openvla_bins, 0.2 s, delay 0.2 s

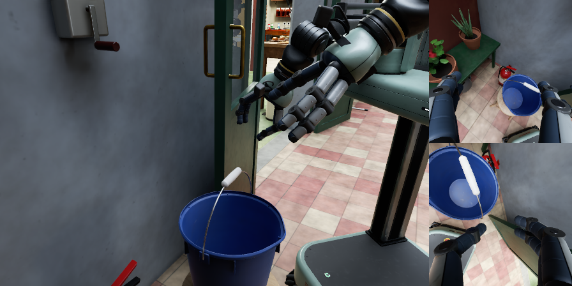R 97 -42 761, -42 72 55, -63 -67 40, 48, tips 0 -33 145, 12 32 147, -12 32 147. L 107 -54 460, -73 59 33, 4 -45 89, 126, tips 0 75 145, 12 -74 147, -12 -74 147. Camera 1174, 0 -92 -39

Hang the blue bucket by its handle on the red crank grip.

120 143 117 137 112 131 97 128 128 128 128 128 128 128 128 128 128 128 128 128 128 128 255 128 128 128 128 128 128 128 128 128
